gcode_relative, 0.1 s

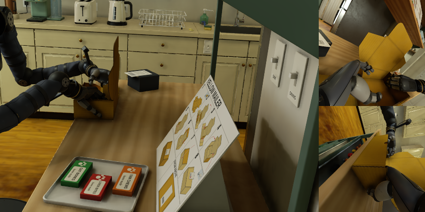R 534 -44 885, 67 1 -75, 2 100 3, 5, tips 15 38 124, 20 58 123, 4 59 124, -12 60 121, -28 62 109. L 504 167 938, -1 -97 -23, -99 3 -10, 62, tips 18 -8 124, 24 -85 125, 5 -86 125, -10 -41 66, -21 -40 59. Base. Camera 752 -1356 1425, 1 94 -35, 100 1 5

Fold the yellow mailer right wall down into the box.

T1 G91 G1 X0.0 Y0.0 Z0.0 A0.0 B0.0 C0.0 S3.2
T1 M100 (thumb) -1.1 -7.2 2.1
T1 M100 (index) 0.0 2.0 0.0
T1 M100 (middle) 0.0 2.0 0.1
T1 M100 (ring) -0.2 2.8 0.7
T1 M100 (little) 0.0 1.2 0.0
T2 G91 G1 X0.0 Y0.0 Z0.0 A0.0 B0.0 C0.0 S62.5
T2 M100 (middle) 1.0 -0.3 0.0
